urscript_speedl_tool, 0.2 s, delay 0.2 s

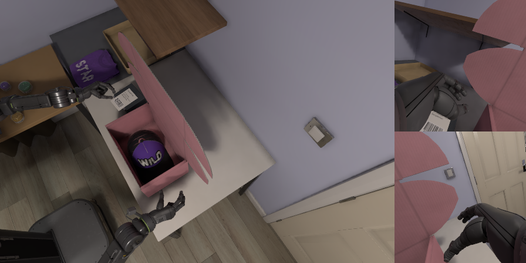R -94 947 174, 18 44 88, 98 -13 -13, 66, tips 12 -1 105, 20 77 106, 5 78 105, -8 34 56, -18 33 50. L -373 949 605, 87 45 -19, -27 12 -96, 15, tips 11 -26 104, 21 -52 106, 4 -54 106, -8 -35 53, -18 -33 48. Base. Camera 1169, 0 91 41, 100 0 0

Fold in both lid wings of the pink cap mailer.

speedl(in_tool([0.115, 0.192, -0.037, 0.21, 0.27, 0.11]), a=5) # right
rq_move(117) # right
set_thumb([0.000, 0.026, -0.003]) # right
set_index([0.000, -0.021, 0.001]) # right
set_middle([0.000, -0.015, 0.000]) # right
set_ring([0.000, 0.000, 0.000]) # right
set_little([0.000, 0.000, 0.000]) # right
speedl(in_tool([0.118, -0.184, -0.036, -0.23, 0.27, -0.10]), a=5) # left
rq_move(149) # left
set_thumb([0.000, 0.000, 0.000]) # left
set_index([0.000, 0.000, 0.000]) # left
set_middle([0.000, 0.000, 0.000]) # left
set_ring([0.000, 0.000, 0.000]) # left
set_little([0.000, 0.000, 0.000]) # left
set_base([0.000, 0.000, 0.00])
